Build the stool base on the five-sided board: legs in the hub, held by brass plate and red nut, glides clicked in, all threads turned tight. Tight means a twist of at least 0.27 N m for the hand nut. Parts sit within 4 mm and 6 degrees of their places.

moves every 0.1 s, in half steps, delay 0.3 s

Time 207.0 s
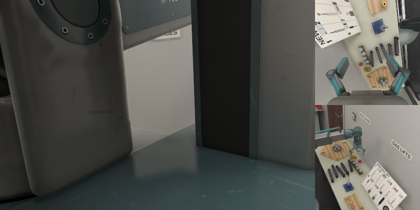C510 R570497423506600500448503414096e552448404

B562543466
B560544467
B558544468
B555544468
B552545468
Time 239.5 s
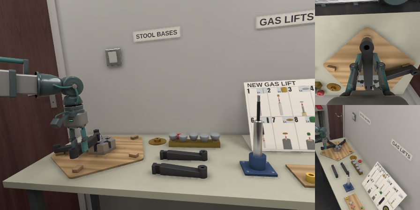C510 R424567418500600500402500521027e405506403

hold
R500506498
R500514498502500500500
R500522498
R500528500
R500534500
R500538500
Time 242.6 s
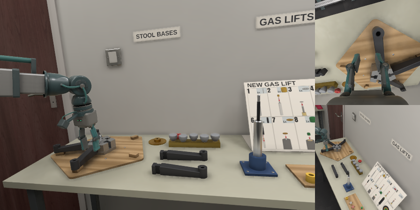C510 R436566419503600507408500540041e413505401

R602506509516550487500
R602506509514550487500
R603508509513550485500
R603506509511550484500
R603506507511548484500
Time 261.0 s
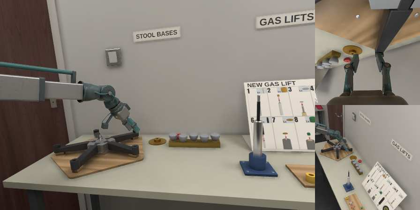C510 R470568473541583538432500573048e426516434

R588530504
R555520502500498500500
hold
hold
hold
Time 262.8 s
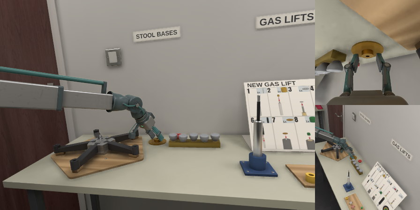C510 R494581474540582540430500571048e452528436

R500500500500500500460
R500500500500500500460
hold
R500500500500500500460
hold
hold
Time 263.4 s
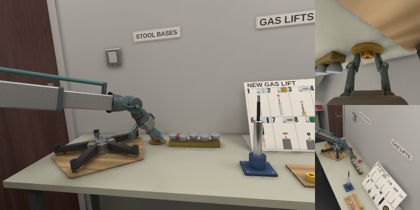C510 R494581474540582540430500571035e452529436

hold
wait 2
R500476500
R496452499
R480416494500494500500
R459396487500486500500
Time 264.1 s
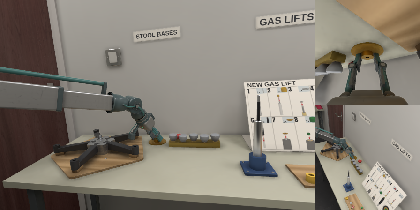C510 R494581474540582540430500571033e452529436

R429394479502474500500
R405408469502464498500
R383432463502456498500
R372452461500452500500
R368470460500452500500
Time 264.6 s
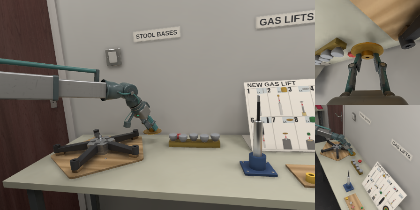C510 R487565472537582543424500565033e449516433

R366482458500450500500
R364490459500450500500
R364494459500450500500
R366498458500450500500
R368502458500452502500
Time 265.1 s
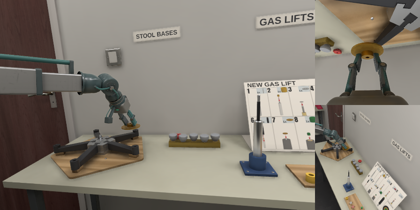C510 R462557464522582553407500538033e432507420

R387506463500458502500
R411512472500466500500
R444510482
hold
hold
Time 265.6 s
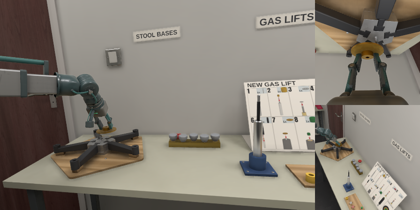C510 R437557456504582557400500507033e417507409

R498500498500498502500
hold
hold
hold
R500506498
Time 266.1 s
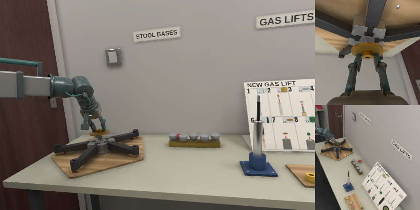C510 R432559455500582557400500500033e413508407

R500514498
R500520498
R500524500
R500528500
R500532500
R500532498
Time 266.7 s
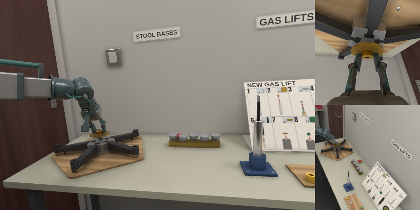C510 R432561455499582557400500499033e413510407

R500526498500502498500
R500516498
hold
R500502500500500500500
hold
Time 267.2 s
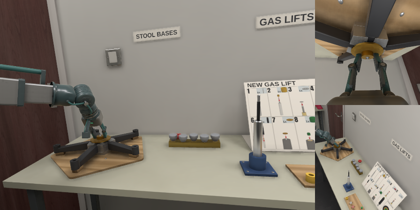C510 R432567455500582557400500500033e413515407

hold
R500502500500500500514
hold
hold
R500500500
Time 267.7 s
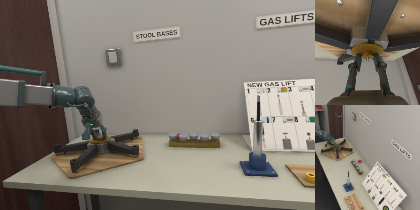C510 R432568455500582557400500500033e413516407

hold
hold
R504478501
R513458504498496500510
R543450512492486500500
R579456521485474499500
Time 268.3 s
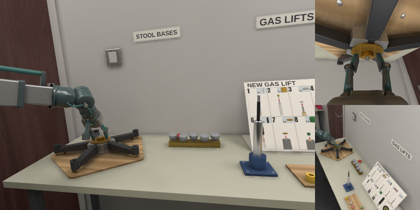C510 R432568455500582557400500500047e413516407

R610476532479466498500
R627492537475460497500
R631504538475458495500
R633512538474458493500
R633518536476458492500
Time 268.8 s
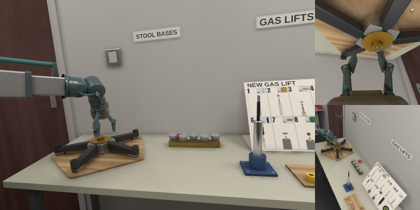C510 R441560457495586551401500489057e425508413

R635520535476458490500
R635520535475458488500
R635520537475460488500
R635520537477460486500
R635520537479460486500
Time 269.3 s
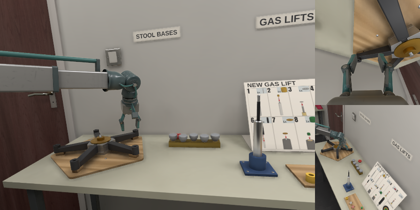C510 R468563465486593533408500461057e455507431

R635522537481458483500
R635522537481458483500
R635526537480458481500
R629528536482460481500
R610532532486466482500
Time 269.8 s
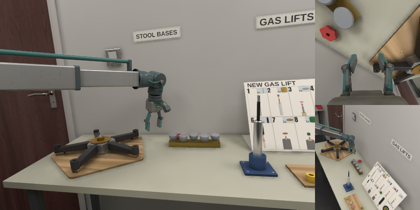C510 R494567472488598515422500437057e481508449

R584532525489474486500
R552524515494484491500
R526514507
hold
hold
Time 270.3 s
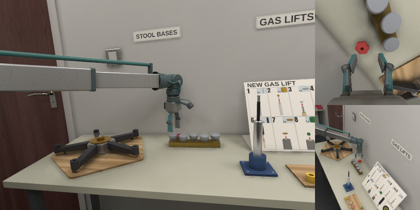C510 R518572479498600501441500419057e500513463

hold
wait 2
R500514502
R500526502
R500540502
R500542502
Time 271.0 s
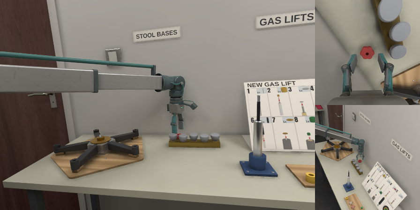C510 R522574479500600500444500417057e502514465

R500534500
R500524500
hold
hold
R500502500
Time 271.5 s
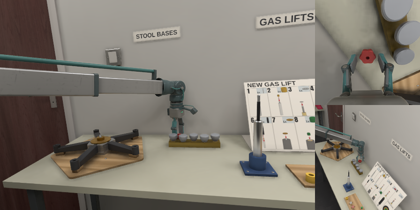C510 R522580480500600500444500417057e502520465

R500500500500500500460
R500500500500500500460
R500500500500500500460
hold
R500500500500500500460
R500500500500500500460
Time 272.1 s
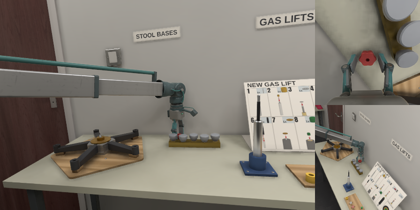C510 R522582480500600500444500417057e502522465

hold
hold
hold
hold
R500476500
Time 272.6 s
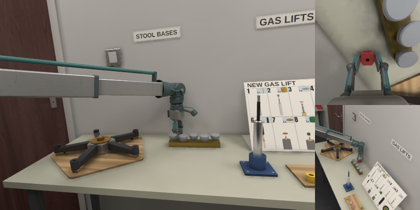C510 R522582480500600500444500417039e502522465

R494448499500498500500
R477414494500492500500
R451396487500482500500
R421398479500472500500
R395414471500462500500
R375438465500454500500
R363458463500450500500
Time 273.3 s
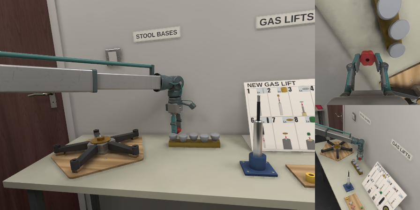C510 R519572479500600500447500415039e499512464

R358476462500448500500
R358486462500448500500
R358492462500448500500
R358494462498448500500
R358496462498448502500
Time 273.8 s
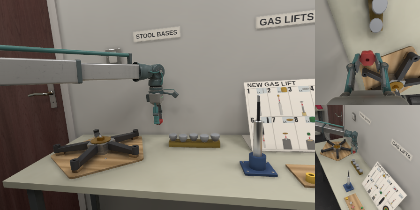C510 R495559473500600500474500403039e476500457

R356496462498448502500
R356498462500448502500
R356498460500448500500
R358500460500448500500
R362504461500450500500
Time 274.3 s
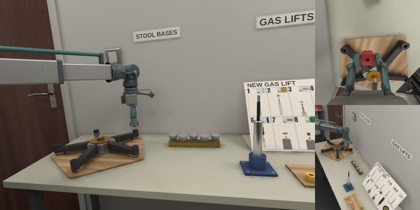C510 R467558465500600500510500400039e449499449

R380510468500456502500
R405516473500466502500
R440514483500478502500
R470508492
hold
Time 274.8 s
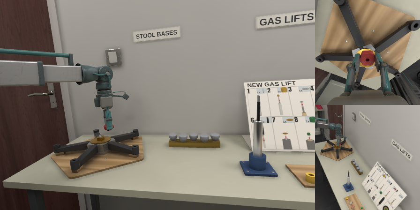C510 R439558458500600500543500410039e422499440

hold
hold
hold
hold
R500508500
R500516502500500498500
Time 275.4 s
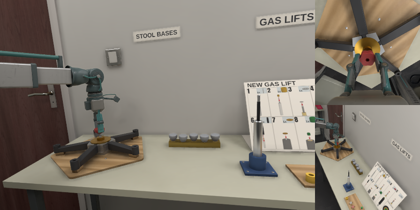C510 R432560456500600500552500414039e416501437

R500522502
R500522502
R500516500
hold
hold
R500506500500546500500
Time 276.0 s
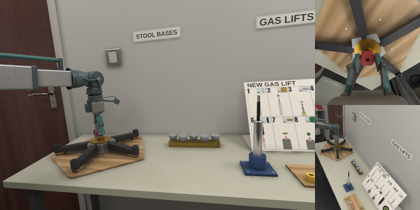C510 R432563456500600500552500414039e415503438

R500506500500590500500
R500506500500628500500
R500504500500644500500
R500504500500650500500
R500504500500652500500
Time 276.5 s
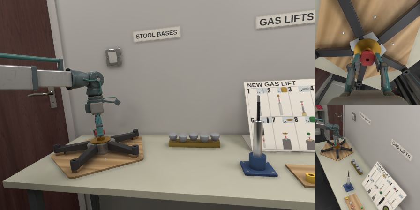C510 R432563456500600500528500404039e415503438

R500504500500652500500
R500504500500652500500
R500504500500652500500
R500504500500652498500
R500504500500652498500
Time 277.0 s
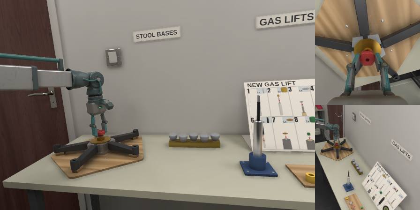C510 R432563456500600500434500425039e415503438

R500504500500652498500
R500504500500652498500
R500504502500652498500
R500504502500652498500
R500504502500652498500
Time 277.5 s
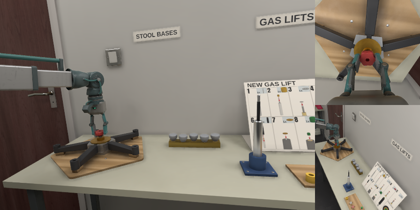C510 R432563456500600500402500518039e415504438

R500504500500652498500
R500504500500652498500
R500504500500654498500
R500504500500654500500
R500504500500652500500
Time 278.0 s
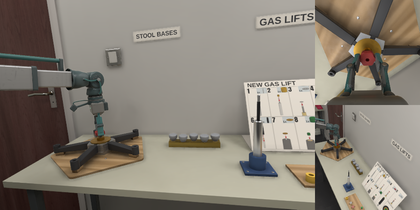C510 R432563456500600500464500593039e415504438

R500504500500652500500
R500504500500652500500
R500504500500652500500
R500504500500652500500
R500502500500652500500
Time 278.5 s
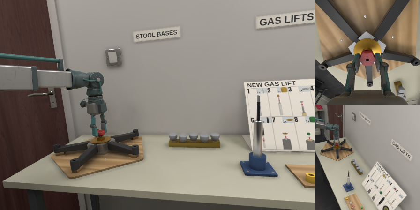C510 R432563456500600500561500579039e415504437

R500502500500652500500
R500502500500646500500
R500502500500608500500
hold
hold
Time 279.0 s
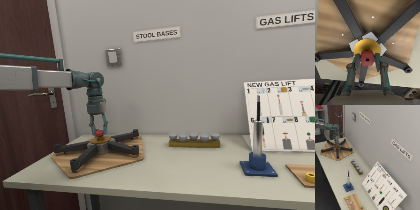C510 R432563456500600500599500489039e415504437

hold
hold
hold
R500502500500500500516
hold
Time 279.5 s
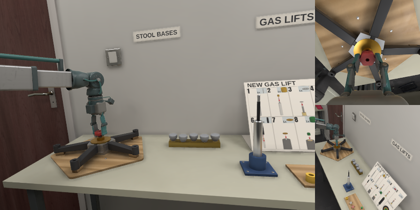C510 R432563456500600500589500454039e415504437

hold
hold
R500500500500492500500
R500500500500454500500
R500500500500410500500
R500500500500376500500
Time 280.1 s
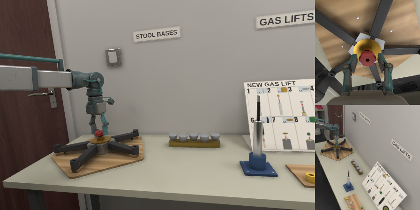C510 R432563456500600500589500454055e415504437

R500500500500358500500
R500500500500352500500
R500500500500350500500
R500500500500350500500
R500500500500350500500
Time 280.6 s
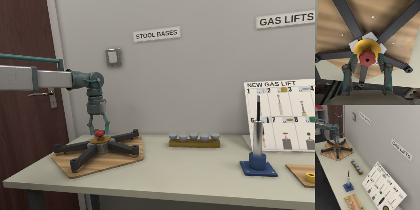C510 R432563456500600500600500508055e415504437

R500500500500348500500
R500500500500348500500
R500500500500348500500
R500500500500350498500
R500500500500350498500
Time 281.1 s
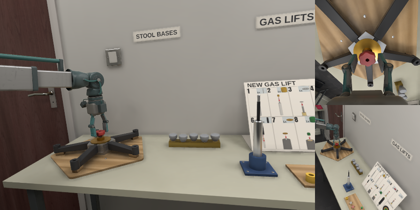C510 R432563456500600500545500589055e415504437

R500500500498350500500
R500500500498348500500
R500500500498348500500
R500500500500348500500
R500500500500350500500
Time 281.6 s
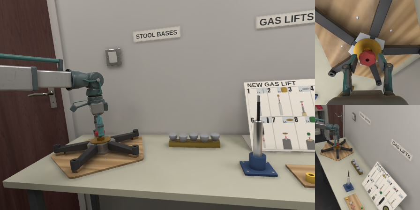C510 R432563456501600500447500585055e415504437

R500500500500350500500
R500500500500350500500
R500500500500348500500
R500500500500348500500
R500500500500348500500
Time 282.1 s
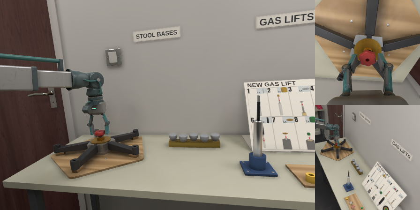C510 R432563456500600500400500498055e415504437

R500500500500350500500
R500500500498350500500
R500500500498350500500
R500500500500348500500
R500500500500356500500
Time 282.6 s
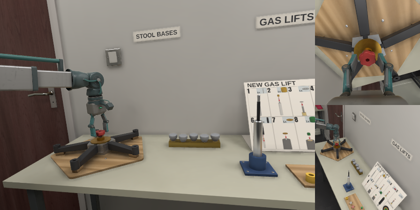C510 R432563456500600500450500413055e415504437

R500500500500394500500
hold
R500502500500474500500
R500500500500492500460
R500500500500498500460
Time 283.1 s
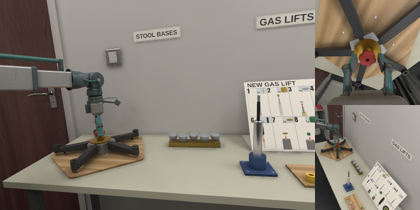C510 R432563456500600500544500410055e415504438

R500500500500500500460
hold
R500500500500500500460
R500500500500500500490
R500500500500508500490
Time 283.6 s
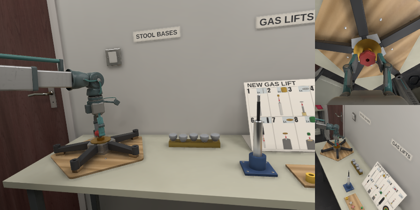C510 R432563456500600500553500416047e415504438

R500500500500546500490
R500500500502590500500
R500500500502626500500
R500502500502642500500
R500502500500648500500
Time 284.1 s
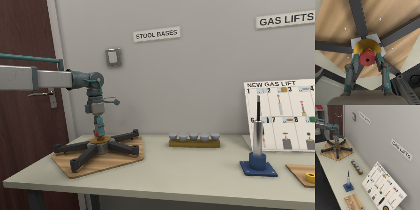C510 R432563456500600500549500413045e415504438

R500502500500650500500
R500502500502652500500
R500502500502652500500
R500502500502652500500
R500502500502652498500
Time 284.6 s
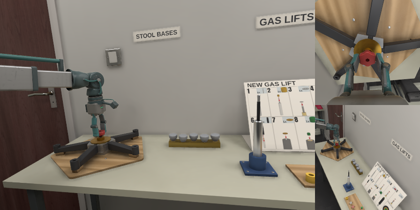C510 R432563456500600500460500408045e415504438

R500502500500652498500
R500502500500652498500
R500502500500650498500
R500502500500650498500
R500502500500650498500
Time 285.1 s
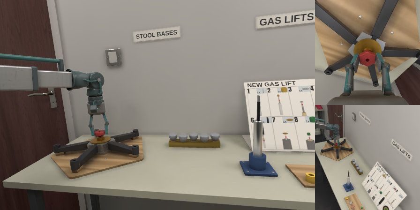C510 R432563456500600500401500487045e415504438

R500502500500652498500
R500502500500652498500
R500502500500652498500
R500502500500652498500
R500502500500652500500
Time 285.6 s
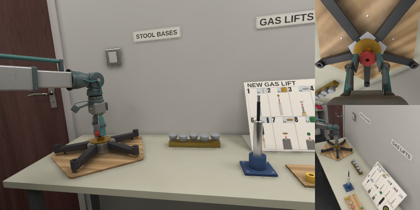C510 R432563456500600500437500578045e415504437

R500502500500652500500
R500502500500652500500
R500502500500652500500
R500502500500650500500
R500502500500650500500
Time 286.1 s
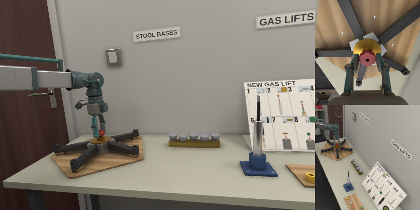C510 R432564456500600500535500594045e415504437

R500502500500650500500
R500502500500652500500
R500502500502644500500
R500502500502606500500
R500502500500562500500
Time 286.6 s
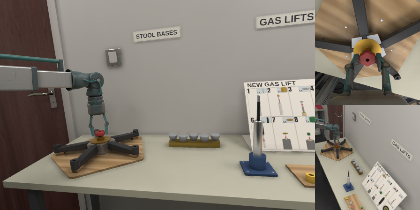C510 R432564456500600500598500519045e415504438

hold
hold
R500500500500502500500
hold
R500500500500500500510
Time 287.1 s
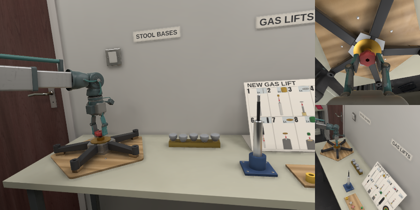C510 R432564456500600500589500454045e415504438

hold
hold
hold
R500500500500492500500
R500500500500454500500
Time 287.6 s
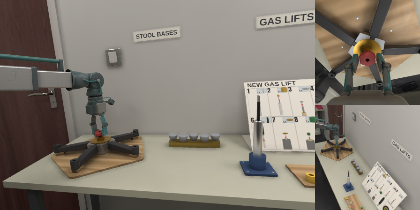C510 R432564456500600500588500453054e415504437

R500500500500410500500
R500500500500374500500
R500500500500358500500
R500500500500352500500
R500500500500350500500
